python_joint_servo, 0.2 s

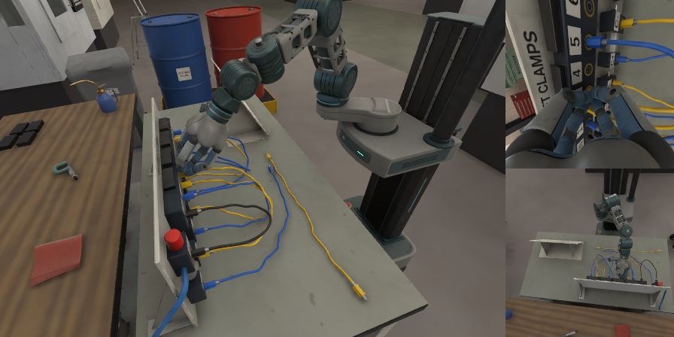R joints 33 -64 29 86 20 27 -122, 745 115 223, 64 3 -77, -58 68 -45, 0, tips 0 -4 157, 14 0 160, 0 14 160, -11 0 158. Torso joints 588. Base. Camera 693 653 632, -18 -74 -65, -96 28 -6
arm.servo_j([0.575, -1.116, 0.509, 1.505, 0.351, 0.476, -2.129])
arm.gripper.move(0.000)
arm.move_thumb(0.000, -0.004, 0.157)
arm.move_index(0.014, 0.000, 0.160)
arm.move_middle(0.000, 0.014, 0.160)
arm.move_ring(-0.011, 0.000, 0.158)
torso.move(0.588)
base.move(0.000, 0.000, 0.000)

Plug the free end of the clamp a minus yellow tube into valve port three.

arm.servo_j([0.616, -1.194, 0.502, 1.596, 0.402, 0.284, -2.083])
arm.move_thumb(0.000, 0.021, 0.139)
arm.move_index(-0.031, 0.000, 0.125)
arm.move_middle(0.000, -0.031, 0.125)
arm.move_ring(0.028, 0.000, 0.127)
